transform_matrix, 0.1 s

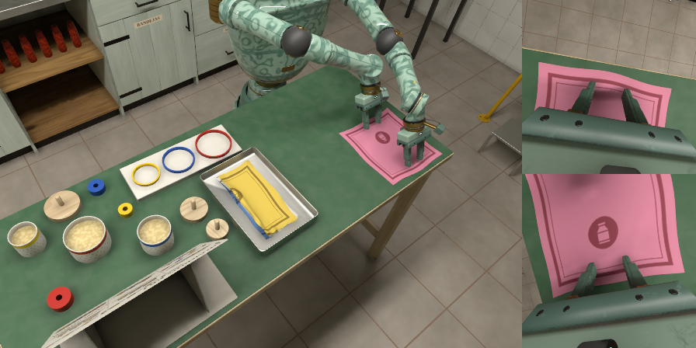R 543 139 861, 41 5 -91, 13 -99 0, 48. L 745 167 862, 42 5 -90, 13 -99 0, 48. Base. Camera 1276 -731 1905, -53 30 -80, 44 90 5
right matrix: 0.900 0.134 0.414 0.543 0.123 -0.991 0.055 0.139 0.417 0.002 -0.909 0.861; gripper: 0.048
left matrix: 0.897 0.130 0.422 0.745 0.120 -0.991 0.052 0.167 0.425 0.004 -0.905 0.862; gripper: 0.048
base: 0.000 0.000 0.000

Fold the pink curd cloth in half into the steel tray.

right matrix: 0.900 0.134 0.414 0.543 0.123 -0.991 0.055 0.139 0.418 0.002 -0.909 0.861
left matrix: 0.897 0.130 0.422 0.746 0.120 -0.991 0.052 0.168 0.426 0.004 -0.905 0.861
